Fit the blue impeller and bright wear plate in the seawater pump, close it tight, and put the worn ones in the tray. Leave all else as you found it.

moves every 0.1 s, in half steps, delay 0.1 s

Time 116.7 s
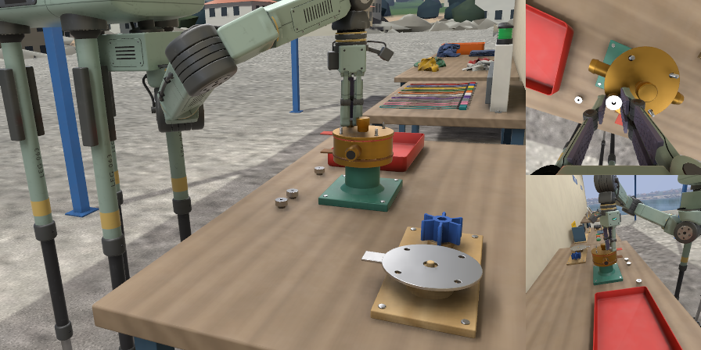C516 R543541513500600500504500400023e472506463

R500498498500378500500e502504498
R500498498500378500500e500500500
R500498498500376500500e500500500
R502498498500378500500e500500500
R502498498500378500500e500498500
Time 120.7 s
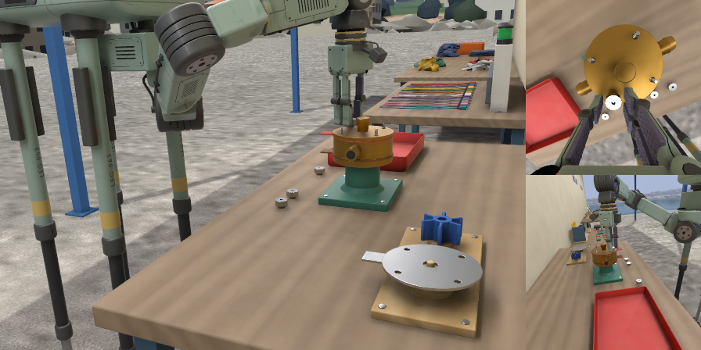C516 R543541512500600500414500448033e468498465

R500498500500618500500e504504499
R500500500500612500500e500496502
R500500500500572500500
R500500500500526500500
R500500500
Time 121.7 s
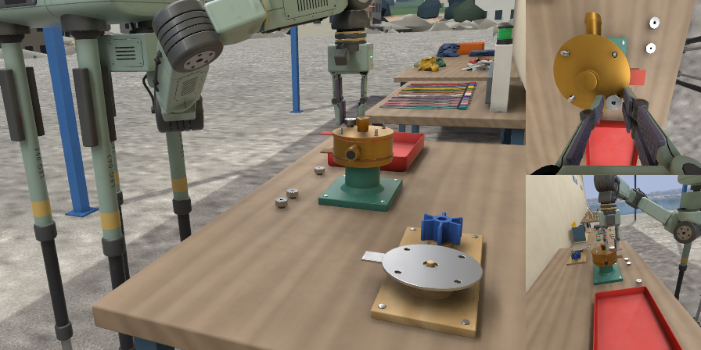C516 R543541512500600500408500539027e467496466

R500500500500400500500e527550484
R500500500500384500500
R500500500500380500495e515528492
R498500500500378500500e504504501
R498500500500378500500e502502500
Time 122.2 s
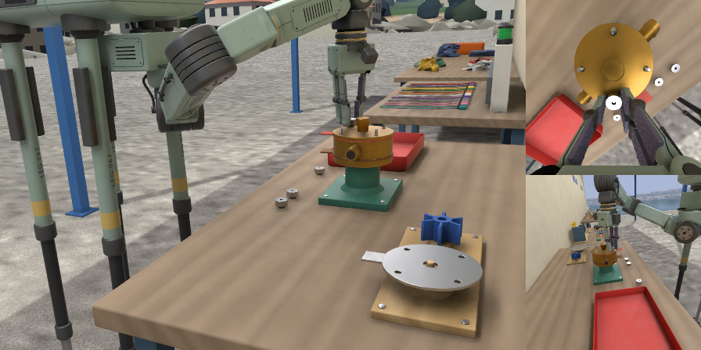C516 R543541512500600500410500456024e472506463

R498500500500378500500e500500500
R498500500500378500500e500500500
R498500500500378500500e500498502
R500500498500380500500e500498502
R500500498500378500500e500500500
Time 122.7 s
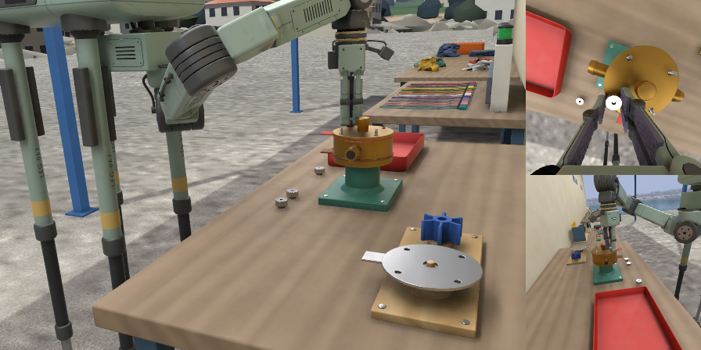C516 R543541513500600500512500401024e472506463

R500500498500382500500e500498500
R500500498500378500500e500498500
R500500498500378500500e502504498
R500500498500378500500e500502500
R500500498500378500500e500500500
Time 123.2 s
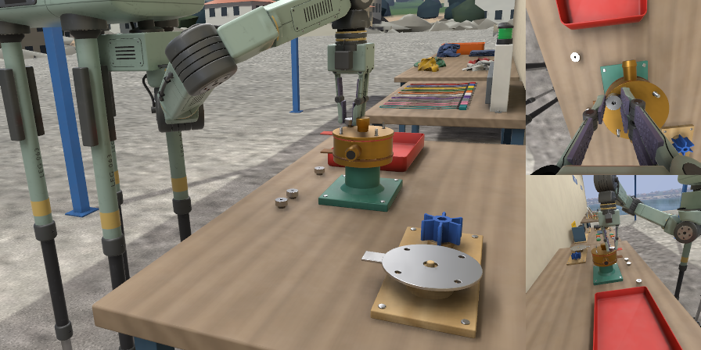C516 R543541513500600500590500456024e472506463

R500500498500380500500e500500500
R502500498500378500500e500498500
R502500500500380500500e500500500
R502500500500380498500e498496502
R502500500500380498500e498500500
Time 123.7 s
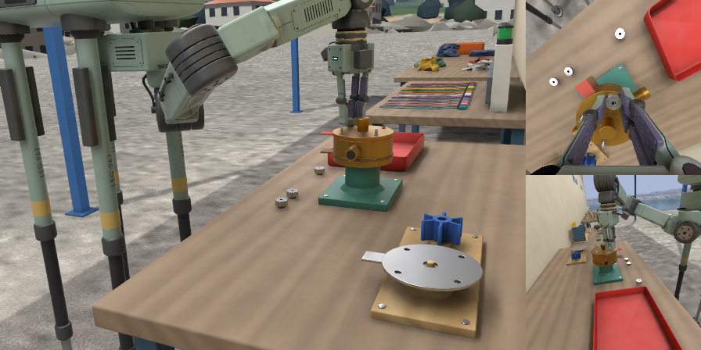C516 R543541512499600500579500562024e472506463

R500500500500378500500e502506498
R500498500500378500500e506508499
R500498500500386500500e504506499
R500500500500430500500
R500500500500474500500
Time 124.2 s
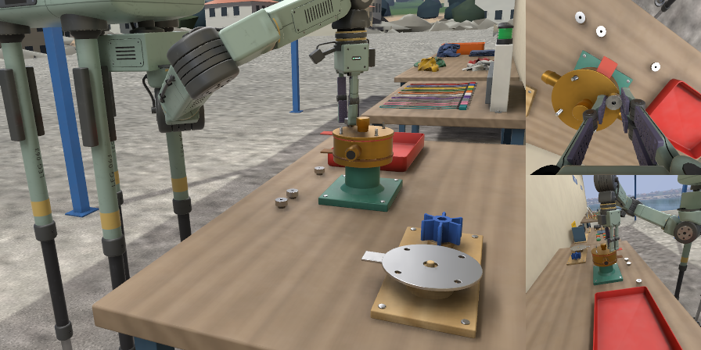C516 R543541512500600500482500598024e473507463

hold
hold
R500500500500512500510
R500500500500528500500
R500500500500566500500e483468508
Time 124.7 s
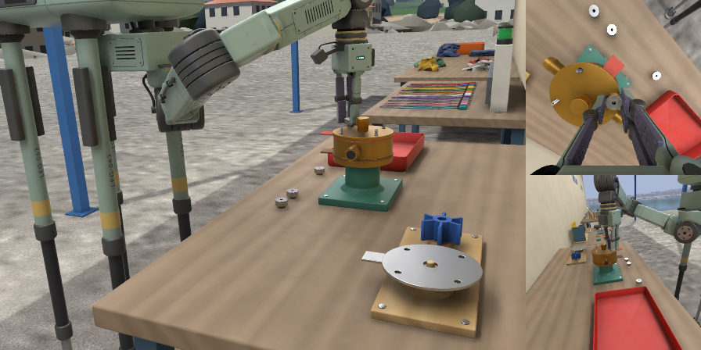C516 R543541512500600500473500596024e473508462

R500498500500600500500
R500498500500618500500
R500500500500620500500e482468510
R500500500500622500500e491486505
R500500500500622498500e496496501
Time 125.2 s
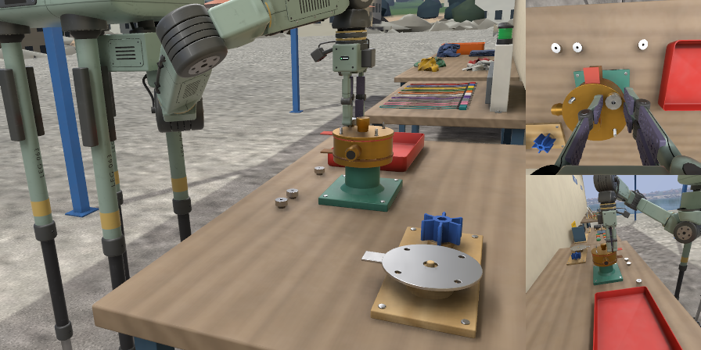C516 R543540512500600500556500583034e468498465

R500500500500620500500e500502498
R500500500500620500500e502504498
R500500500500624500500e500500500
R500500500500624500500e500502500
R500500500500622500500e502506498
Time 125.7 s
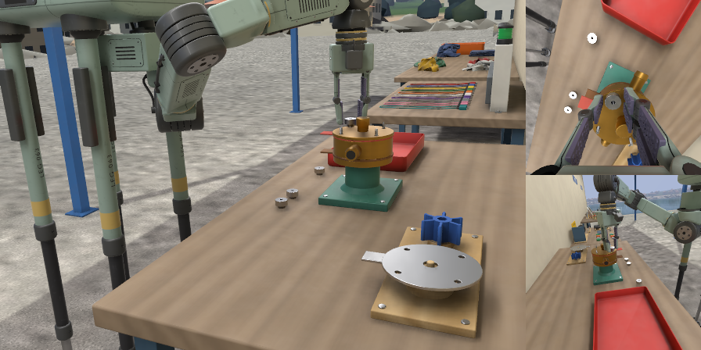C516 R543541512500600500599500487034e468497465

R500500500500618500500e496494501
R500500500500622500500e496494501
R500500500500620500500e500502498
R500500500500622500500e500500500
R500500500500622500500e498498500
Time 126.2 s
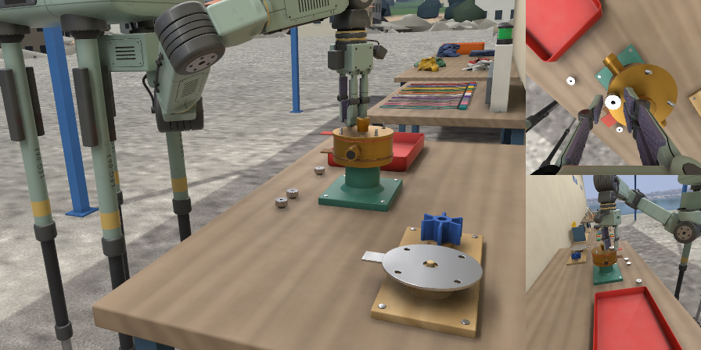C516 R543540512500600500522500402034e468497466

R500500502500624500500e502504498
R500500500500622500500e500502500
R500500500500620500500e500498502
R500498500498622500500e502504498
R500500500500622500500e502504498
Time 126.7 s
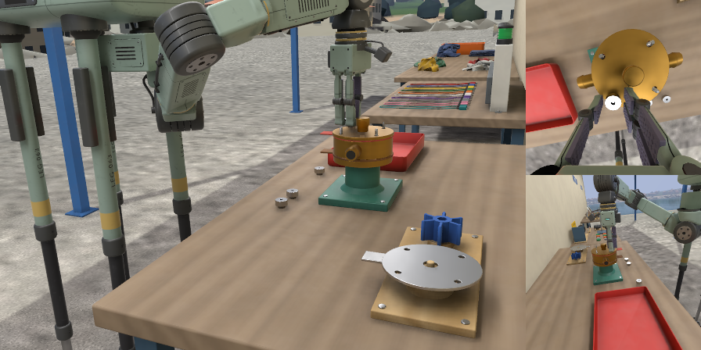C516 R543541512500600500429500430034e467497466

R500502500500620500500e498496502
R500500500500620500500e500500500
R500498500500612500500e495490503
R500500500500574500500
hold
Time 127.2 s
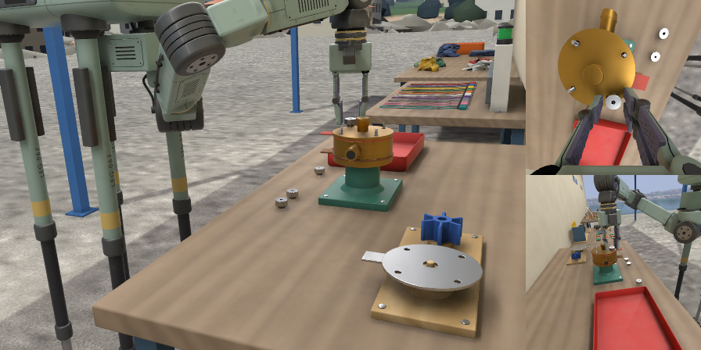C516 R543540512500600500407500538034e467495466

hold
hold
R500500500500488500486
R500500500500472500500
R500500500500436500500
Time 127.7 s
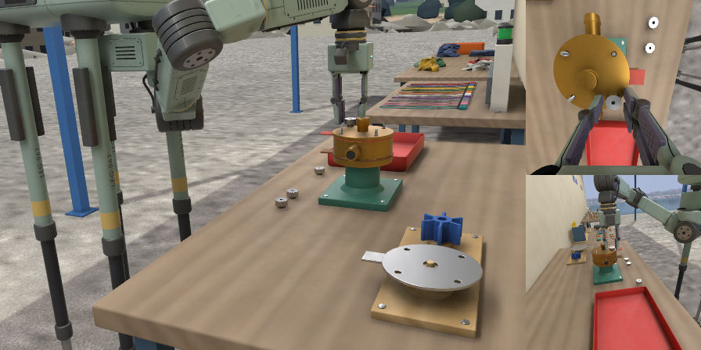C516 R543540512500600500408500540034e467496466

R500500500500400500500e525550483
R500500500500382500500
R500500500500380500500e515530492
R500500500500380500500e508514497
R500500500500380500500e502506498
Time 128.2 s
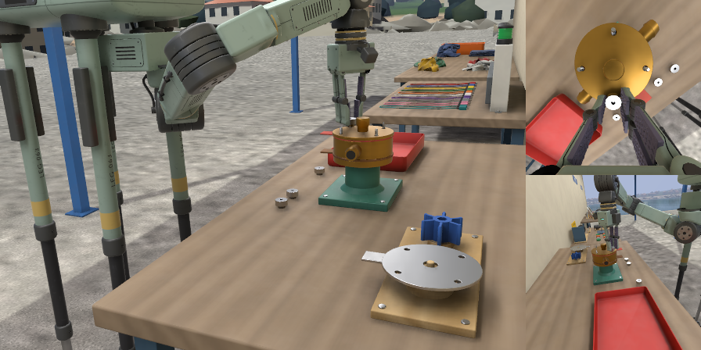C516 R543540512500600500410500456024e472505463

R500500500500376500500e498494502
R500500500500378500500e502500500
R500500500500378500500e502500500
R500500500500380500500e498494502
R500500500500378500500e502498502
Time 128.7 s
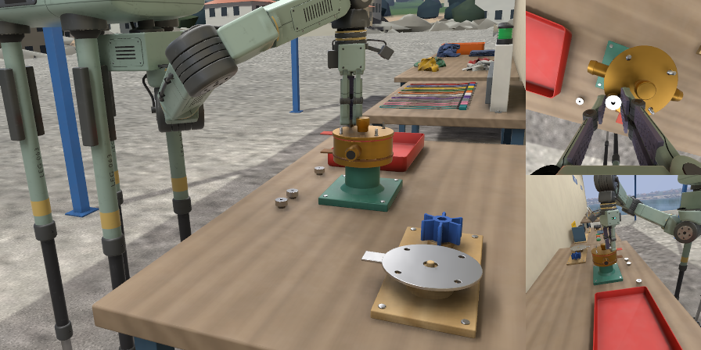C516 R543540512500600500499500400024e472506463

R500500500500380500500e502498502
R500500500500378500500e504508499
R500500500498378500500e504504501
R500500500498376500500e498494502
R500500500500380500500e500500500
